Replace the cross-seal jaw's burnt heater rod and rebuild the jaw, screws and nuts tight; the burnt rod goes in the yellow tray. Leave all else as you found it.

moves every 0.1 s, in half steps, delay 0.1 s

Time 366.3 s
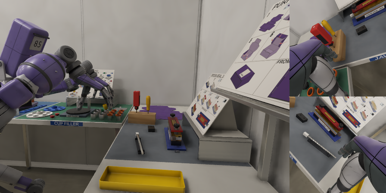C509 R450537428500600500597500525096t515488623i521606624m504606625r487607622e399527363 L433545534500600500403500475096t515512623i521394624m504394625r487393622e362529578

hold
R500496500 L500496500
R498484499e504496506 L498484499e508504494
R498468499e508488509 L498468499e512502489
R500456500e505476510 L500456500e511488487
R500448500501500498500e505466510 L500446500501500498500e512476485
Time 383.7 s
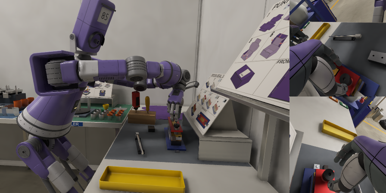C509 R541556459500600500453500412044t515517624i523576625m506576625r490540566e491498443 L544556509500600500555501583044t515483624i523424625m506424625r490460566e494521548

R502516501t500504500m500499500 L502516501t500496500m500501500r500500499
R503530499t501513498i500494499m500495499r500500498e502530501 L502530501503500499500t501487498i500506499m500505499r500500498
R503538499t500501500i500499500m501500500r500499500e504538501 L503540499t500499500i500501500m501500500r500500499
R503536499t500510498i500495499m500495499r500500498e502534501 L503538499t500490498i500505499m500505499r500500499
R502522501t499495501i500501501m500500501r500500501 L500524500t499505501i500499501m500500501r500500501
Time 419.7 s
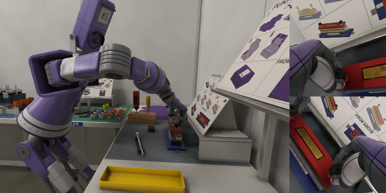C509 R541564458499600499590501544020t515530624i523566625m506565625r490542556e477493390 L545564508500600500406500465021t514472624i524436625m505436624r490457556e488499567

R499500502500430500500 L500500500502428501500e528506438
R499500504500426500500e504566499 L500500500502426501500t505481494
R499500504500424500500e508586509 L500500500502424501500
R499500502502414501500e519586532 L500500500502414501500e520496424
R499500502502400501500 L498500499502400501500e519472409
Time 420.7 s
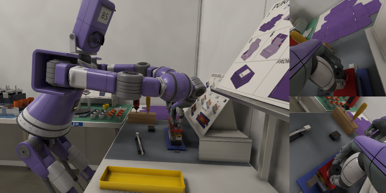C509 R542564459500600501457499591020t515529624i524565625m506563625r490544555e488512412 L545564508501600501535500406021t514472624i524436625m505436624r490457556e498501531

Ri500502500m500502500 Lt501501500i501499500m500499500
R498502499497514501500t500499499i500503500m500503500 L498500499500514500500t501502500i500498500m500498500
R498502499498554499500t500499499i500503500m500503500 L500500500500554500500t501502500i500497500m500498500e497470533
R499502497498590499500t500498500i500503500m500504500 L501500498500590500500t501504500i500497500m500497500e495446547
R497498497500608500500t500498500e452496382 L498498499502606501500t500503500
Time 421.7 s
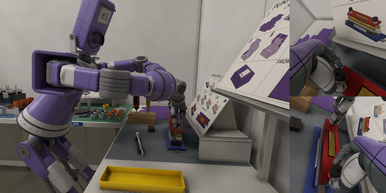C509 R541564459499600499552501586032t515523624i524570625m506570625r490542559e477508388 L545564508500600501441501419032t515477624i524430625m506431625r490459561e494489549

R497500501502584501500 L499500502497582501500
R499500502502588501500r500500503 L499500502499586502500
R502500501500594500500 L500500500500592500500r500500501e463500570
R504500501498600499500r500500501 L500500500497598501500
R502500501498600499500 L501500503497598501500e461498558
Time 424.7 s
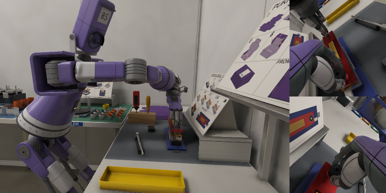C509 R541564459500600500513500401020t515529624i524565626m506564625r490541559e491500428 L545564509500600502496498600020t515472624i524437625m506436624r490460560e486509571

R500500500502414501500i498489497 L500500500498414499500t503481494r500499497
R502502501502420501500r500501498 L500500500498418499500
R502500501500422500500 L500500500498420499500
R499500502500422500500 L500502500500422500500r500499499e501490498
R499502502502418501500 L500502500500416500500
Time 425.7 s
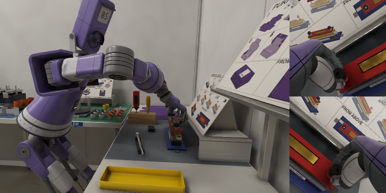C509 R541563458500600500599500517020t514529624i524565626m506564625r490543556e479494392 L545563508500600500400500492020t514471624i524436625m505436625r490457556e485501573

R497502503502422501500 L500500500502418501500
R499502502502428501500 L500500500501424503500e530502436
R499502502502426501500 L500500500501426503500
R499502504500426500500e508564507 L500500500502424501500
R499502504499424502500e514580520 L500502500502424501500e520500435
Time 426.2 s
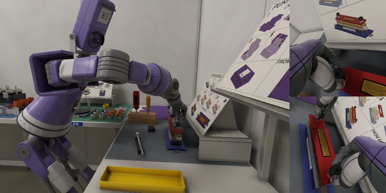C509 R542563458500600500563500578020t514529624i525564626m505563625r490544556e477498388 L545563508500600500430500428020t514471624i524436625m505436625r490457556e493502557

R499502502499412502500t504519494i498490497e523576544 L499502502501412503500t505482495m500509497e524478419
R497502501499396502500 L497502501501396503500e520468403
R497502501499388502500 L500500500501388503500e515480400
R497502501499390502500 L500500500500390500500
R497502501499414502500t501510498i499494499m500496499 L498500499500414500500t502490498i499505499m500504499
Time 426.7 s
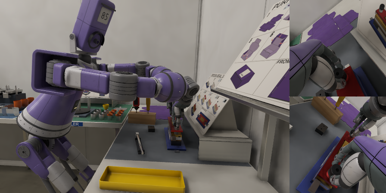C509 R542563458500600500486500599019t515529624i524564626m505563625r490544556e484512401 L545564509500600501505501400020t515471624i524437625m505436624r490457556e498498536

R497502503499458502500t499500500i500499500m500500501 Lt501500500i501500500m500501500
Rt500499500i500501500m500502500 Lt500501500i500499500m500499500
R496502499i500502500m500503500 Lt501501500i500498500m500499500
R498502499498524499500t500500499i500503500m500503500 L501502498499524502500t501502500i499498500m500498500e499486510
R501502498498566499500t500499500i500504500m500503500 L500502500499564502500t501503500i500497500m500497500
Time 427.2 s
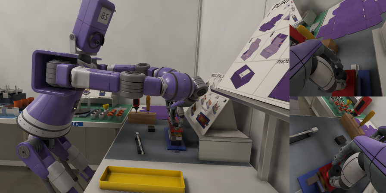C509 R541563459500600501450499587024t514525625i524565626m505564625r490544556e489512415 L545563508501600501541500409024t515473624i524435625m505435625r490457556e498501529

R499500497500598500500t501497500i500506500m500505500r500498504e456500381 L498500499500596500500t500503500i500497500m500496500
R498498499500610500500t501496500m501504500r500497506 L498498499500608500500m500497499
R500498500500610500500t501498500m501503500r500497507 L500498500499608502500i500498500m500498500r500502504e483462574
R500500500502596501500i499500500r500499505 L497500501499594502500r500503506
R500498500503588499500t500501500m500501500r500500504 L498500499499586502500i500498500m501499501r500502508e479476567
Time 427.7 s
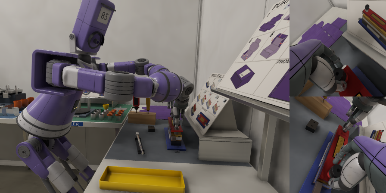C509 R541564459500600498525502597034t515522624i524571626m506570625r490541561e479511392 L545564508500600501466501406031t515476624i524431625m505430625r490458557e496493543

R499498502503584499500 L500500500500582500500
R499498502503582499500r500500502e493480489 L500500500500582500500r500500504e473484565
R497502501500582500500 L499502502499582502500
R500498500500590500500 L500500500497588501500
R502498501501600498500 L500500500497596501500r500500501e460500573
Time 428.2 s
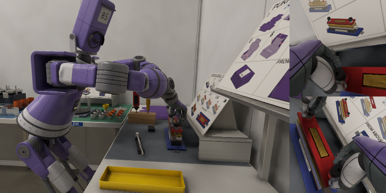C509 R541564459499600500585501553033t515523624i523571626m506571625r490540566e476505386 L545564508500600501410500456033t515477624i524429625m506429625r490460565e490489560

R502500501501600498500 L499500502498598499500
R502500501498598499500e536500561 L501500503500596500500e465496553
R502500501497590501500 L499502502499588502500e474490531
R502498501498582499500 L502498501497578501500
R500500500500572500500 L504498501497570501500
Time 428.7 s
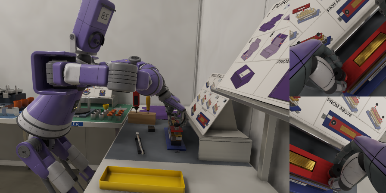C509 R541564459500600501596500471033t515523624i523571626m506571625r490540566e483505398 L544564508500600502408499539033t515477624i524429625m506429625r490460566e482488575

R498502499499568502500 L504500501497564501500e497534514
R500502500499566502500 L504500501500564500500e499562515
R499502502497572501500e519498568 L501502503500572500500e504582508
R497502501497576501500e517480574 L501500503499578502500e514584490
R500496500499586502500e514472581 L502496501497586501500
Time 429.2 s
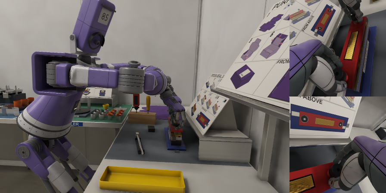C509 R541564459500600501560501420033t515523624i523571626m506571625r490540566e489508413 L545564508500600502447499585033t515477624i524429625m506429625r490460566e481498578

R501502498499596502500e510478588 L498504499500596500500
R500498500500606500500t500504500i500494500m500496500e505484595 L501500498500606500500t500496500i500503500m500505500
R502496501498602499500t500505500m500495500e499502595 L503500499500604500500t500495500i500509500
R500500500500594500500i500493499 L501500498500598500500i500504500m500506500
R500502500500558500500t500504500i500497499m500495500e493514557 L499500497502562501500t499501500i500504500m500505500
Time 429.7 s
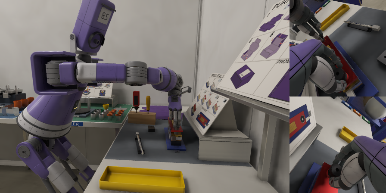C509 R541563459500600500477500403027t515526624i524567626m506568625r490540566e492503436 L545563509500600500530500595027t516474624i524432625m506433626r490460566e491509562

R498500499500518500500t500502499i500496499m500499499 L499500497502520501500t500497499i499501500m500502499
R500498500500464500500t501510497i499494498m500496498r500500498 L502500501504464499500t500488497i499505499m500504498r500500498
R500500500500422500500t502517495i498490497m500494497r500500497 L501500503503422499500t501482495i499506498m500505497r500500497
R500498500500398500500t502520494i498489497m500493497e501456416 L499500502503400499500t501488497i499504498m500504498
R500498500500388500500t501518495r500500497 L499498502501388498500t501488497i499506498m499505498r500500497
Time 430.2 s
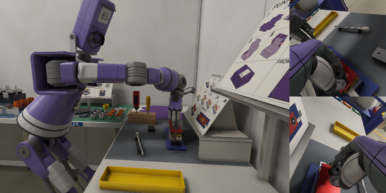C509 R541564459500600500470500405022t515528624i524565625m506564624r490540565e491502436 L545564508499600501538500592022t515473624i524435625m507436625r490460565e491509562

R500500500500398500500i499488497r500500497 L500498500501396498500t502487496i499507498m499507497r500500497e451466574
R500498500500410500500m500493498 L500498500499408497500t503485496i499508498m499508497
R500500500502418501500r500500497 L500500500499416497500t503482495i499509498m500509497r500500497
R498500499502422501500 L500500500499420497500e483456518
R498500499502424501500t504517495m500492497r500501497 L498498499498424499500i498509498r500499497
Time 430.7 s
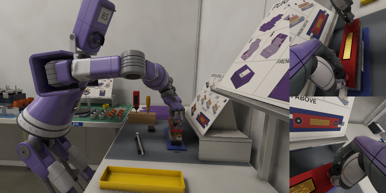C509 R542564459500600500562500421020t514529624i525564626m506564625r490540560e489494416 L545564509499600501446499584021t515472624i524436625m506436624r490460560e480502579

R500500500500426500500 L498500499500426500500e502468494
R500500500500422500500 L499500497500420500500
R500500500502412501500r500501498e470496428 L501500498501410498500i499510497r500499498
R500500500502404501500t504515496i497490497m500493497 L501500498501402498500e531498460
R498500499502402501500t504518495i497489497m499492497r500501499 L501500498501400498500
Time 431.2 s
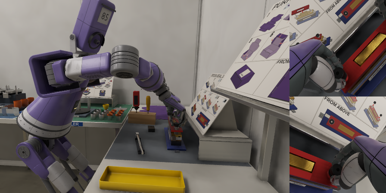C509 R541564459500600499598500482020t514529624i525564626m506564625r490542557e483492399 L545564509499600500404499527021t515471624i523436625m506436625r490459557e482496577

R497502501502400501500 L501500498503400499500i498510497r500499499e546494427
R497504501502410501500i498489496r500501500 L501502498502410501500
R500500500502422501500t504517495i498488496 L501498498502422501500
R500500500500428500500 L500500500502426501500
R501500503500428500500e502554494 L500500500502426501500e528508436
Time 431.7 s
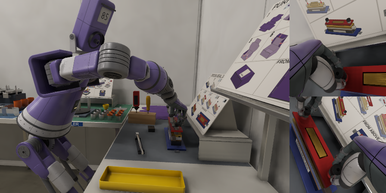C509 R541564458500600500581501559020t514529624i524564626m505564625r490543556e477493389 L545564509500600500414500449021t515472624i524436625m506437625r490457555e491496562

R501500503500424500500e504578499 L501500498502424501500
R499500502502424501500e510584514 L501498498502424501500
R499500502502412501500e522574541 L500500500502412501500e519506426
R500502500500396500500 L498502499502396501500e517486408
R499502502500390500500 L501500498502390501500e511488406
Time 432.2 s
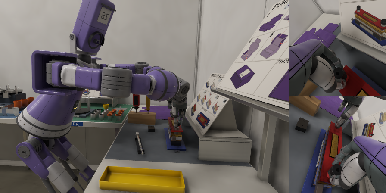C509 R542563459500600500524500597020t515529624i523564626m505563625r490543556e479510392 L545564509500600500468500405021t515472624i523436625m506437625r490457555e496499545

R499502502498392499500 L501498498500392500500
R497500501498414499500 L500496500500416500500
R497494501498454499500 L500494500500456500500
R498490499t503519494i499490497m501495498 L499492497
R498488499 L498490499
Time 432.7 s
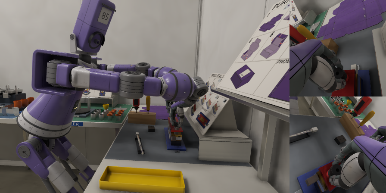C509 R542563459500600502449499586020t516528624i523563625m505562624r490543556e489512415 L545563509500600501543500410021t515472624i523436625m506436625r490457555e498501529

R500492500 L500492500t502485496i499508497m500507497
R500496500 Lt501488497i499507498m500505498
Rt501512497i498492498m500497499 L500498500
hold
hold
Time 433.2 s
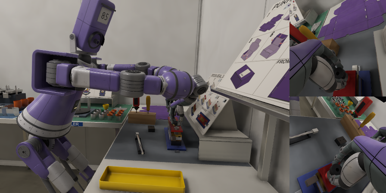C509 R541562459500600501449500586020t516528624i524564626m506564625r490543556e489511415 L545562508500600501543500410021t516472624i524436625m506437625r490457555e498500529

R498484499 L498484499e501484498
R494470498500504500500 L496470494500502500500e499470497
R475472493500514500500 L483470482500512500500e497462503
R455488489499524502500 L469482468499522502500e495466509
R440502484500532500500t502514496i499491497m500496498 L455490457499528502500e496466507
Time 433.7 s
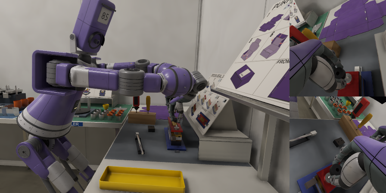C509 R539557458500600500453500588021t516528624i524564626m506564625r490543556e488510410 L543557507500600501540500408021t516472624i524436625m506437625r490457555e498495529

R438508483500536500500t502516495i499490497m500495498 L450494449500532500500t501485496i499508497m500506498
R447520475502538501500t502518494i498489496m500494497 L446498448500536500500t501483495i499509497
R461526465502538501500m500493497 L447500446499538502500t501482495i498510497m500508497
R479536457501538503500e452510437 L448504448499536502500e494470481
R492542449501538503500e457508447 L450510449499536502500
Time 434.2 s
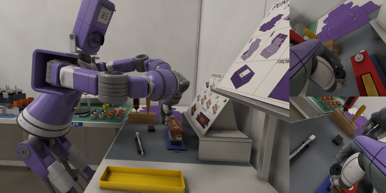C509 R527560454501600500479501598020t515529624i524564626m506564624r490543556e475512386 L532556496501600501515500401021t516472624i524436625m506437625r490457555e497488529

R502546446502538501500 L454518455500536500500
R508546446500536500500t502512497i499492498m500496499 L461530461499534502500
R519544450500536500500 L465546467499536502500
R528540457500536500500 L472556471499536502500t500488497i499507498m500505498
R539536461500538500500 L473564474500536500500
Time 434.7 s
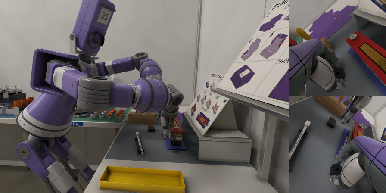C509 R526572440499600500515500599021t516528624i524564626m506564625r490543556e465515376 L519562484500600501479501402021t516472624i523436625m506437625r490457555e496487524

R546532465500538500500t502513496i498491497 L475564474500534500500
R555530470501536498500 L474566476500534500500
R557530475501534498500t502515496i498490497m500494498e516506516 L477564480498532499500
R547532480498528499500t502517495i498489497 L484554486498522499500
R534534488498520499500t502518494m500493497 L492544491500512500500t500485496i499508498e503544497
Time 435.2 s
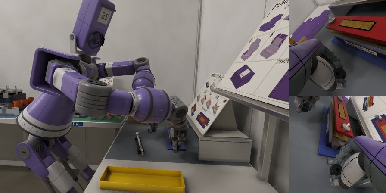C509 R538581430499600501547500588021t516528624i524564625m506564625r490543556e465518376 L512579477500600501450501414021t516472624i523436625m507437625r490457555e497495519

R517538493 L495542496500506500500t500487497i499507498e504552508
R508536496501504498500t501514496i499491497m500495498 L498536499t500491498i499505499m500504499e502542507
R503522499t500504499i500497499m500498499 L500520500t500497499i500502499m500501499
Rt500499500i500501500m500501500 Lt501500500i500499500m500499500
Rt500499500m500501500 Lt501501500i500499500m500499500
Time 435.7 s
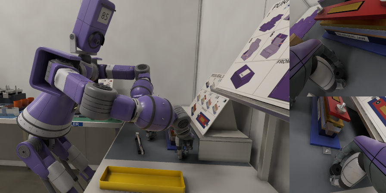C509 R543589428499600501555500583021t515528624i524564626m507564625r490543556e467522379 L511589476500600501445500417022t515473624i524435625m507436625r490457555e497504519

Rt500498500i499502500m500502500 Lt500502500i500498500m500498500
Rt500498500i500502500m500502500 Lt500503500i500498500m500498500
Rt500494500i500507500m500506500r500499502 Lt500506500i500494500m500493500r500501502
Rt500492500i500509499m500509500r500499505 Lt500510500i500492500m500491500r500501505
Rt500494501i500507500r500497506 Lt499510500r500501506
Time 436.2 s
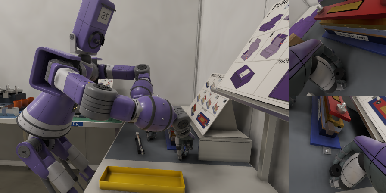C509 R543589429500600501555500583028t515525624i524568626m507568625r490543556e467522379 L511589476500600500445500417029t516475624i524432625m507432625r490457556e497504519

Rr500498507 Lt499508500r500501505
Rt500499500 Lt499502500r500501505
Rm500500501r500500503 Lt500498500r500501504
Rr500500502 Lr500501503
Lt500497500r500500502
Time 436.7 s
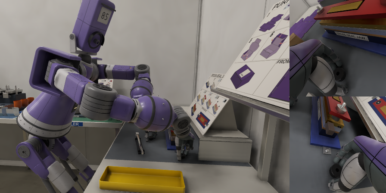C509 R543589429500600501555500583042t515519624i524575626m507575625r490540564e467522379 L511589476500600500445500417045t515485624i524425625m507425625r490459563e497504519

hold
Lt500498500
hold
L502496501
L502474501500502500500
L500448500500504500500
L501428503500512500500t500501500
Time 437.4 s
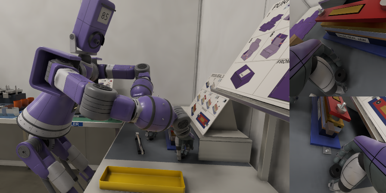C509 R543589429500600501555500583042t515518624i524575626m507575626r490540566e467522379 L511585476500600500444500417042t515481624i524425625m507425625r490460566e497503520

R500496500 L501420504500520500500
R500474500 L502420507500528500500e494434530
R500450500498502499500t500497501i500502500m500503500 L504430508502536501500
R501428503498508499500t500492501i500508500m500508500 L506438513502540501500
R498420506500514500500t500487500i500513500m500514500 L506446519499540502500
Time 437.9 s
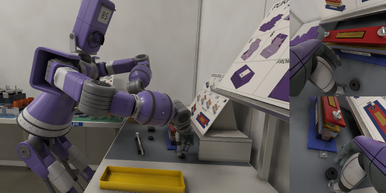C509 R543582428500600500556500583044t515517625i524576626m507576626r490540566e466519378 L512566478500600501426501433042t515482624i524425625m507425625r490460566e497489527

R501412511500524500500t500489500 L510454527499538502500
R499412515500532500500e494448485 L514460534500538500500
R498424529502536501500t500497500 L515470543500538500500
R498442542502538501500i500501500 L517478550500538500500e473480586
R500462561499538502500 L521482556500538500500e467486590
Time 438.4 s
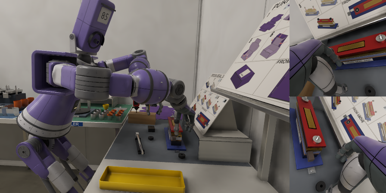C509 R543563432500600500573500568069t515505625i524588626m507589626r490540566e465507374 L514556485500600501409500459042t515482624i524425625m507425625r490460566e493480544

R499480576499538502500 L522484558500538500500e460488592
R498492586500538500500 L522484558500538500500e455496594
R497498588500538500500 L522484558500538500500
R498500592500538500500 L522484560500540500500
R497502594500538500500 L522486560500540500500
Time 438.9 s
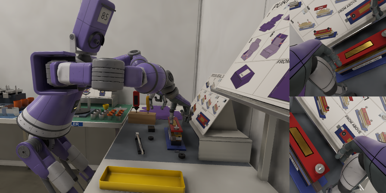C509 R543557453500600500593500537070t515504625i524589626m507589626r490540566e473502383 L521551501500600501400500496042t515482624i524425625m507425625r490460566e483478568

R498504592500538500500e549498580 L522486558500540500500e443532580
R497510590500540500500e546498588 L522486558500538500500e443536573
R497514588501538498500e542504595 L522486560500538500500e443528561
R497520582501534498500e534510592 L520484558499538502500e448516548
R498530561500526500500 L520480553500538500500
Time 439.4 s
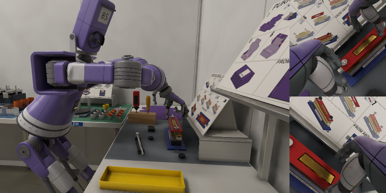C509 R543559477500600500600500504070t515504625i524589626m507589626r490540566e486503404 L527548516500600501405500531042t515482624i524425625m507425625r490460566e469485588

R498540535500516500500 L518480546500532500500
R499546515 L512486527500520500500
R499542502
R500526500 L500500500
R500510500
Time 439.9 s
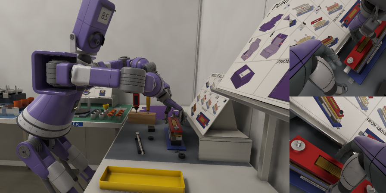C509 R543569484500600500600500494070t515504625i524589626m507589626r490540566e489508416 L530544524500600500412500548042t515482624i524425625m507425625r490460566e461487594

hold
hold
Rt500501500i500499500m500497500
Rt500507500i500493500m500492500
Rt500511500i500490500m500488500
Rt500511500i500490500m500488500
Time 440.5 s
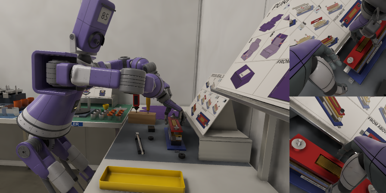C509 R543570484500600500600500494062t515508625i524585626m507584626r490540566e489509416 L530544524500600500412500548042t515482624i524425625m507425625r490460566e461487594

Rt500509500i500495500m500500499
Rt500502500i499499500m500498499
Rt501510499i499496499m499494498r500500497
Rt501517498i499491499m499489498
R500498500r500500497
R500486500t501519496i499488498m500486497r500500497
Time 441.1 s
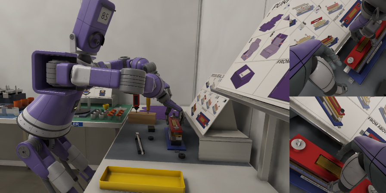C509 R543570484500600500600500494051t515514625i524581626m506581625r490540564e489509416 L530545524500600500412500548042t515482624i524425625m507425625r490460566e461487594

R500472500r500500497
R500462500
R501462498t501520497i499490499m500488498r500501497e501474498
R499456497e499472496
R494452494e498472489
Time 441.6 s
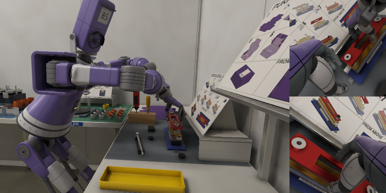C509 R543564483500600500600500494051t515513624i524579625m507579625r490540560e489506415 L530544524500600500412500548042t515482624i524425625m507425625r490460566e461487594

R475460474502496501500r500501498e489478458
R454472450504492501500e479486427
R440484435504488501500e468492409
R435492429504488501500t501521496m499489497r500501499e460496406
R437506432504486501500e455502410
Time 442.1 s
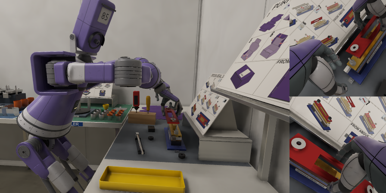C509 R535555475500600502600500499051t515513624i524579625m507579626r490542557e485501402 L530545524500600500412500548042t515482624i524425625m507425625r490460566e461487594

R439524437504486501500e451514415
R449552446504486501500e455528434
R459572459504486501500e459540446
R467584466503486503500e464546458
R474582472503488503500e467542466
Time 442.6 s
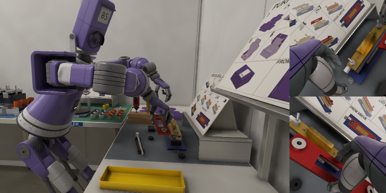C509 R520565461500600506599500511050t515513624i523579625m506579626r490543556e473506383 L530545524500600500412500548042t515482624i524425625m507425625r490460566e461487594

R477574475504490501500e471536473
R481554481504492501500e477528481
R489530488502496501500e487512489
hold
hold
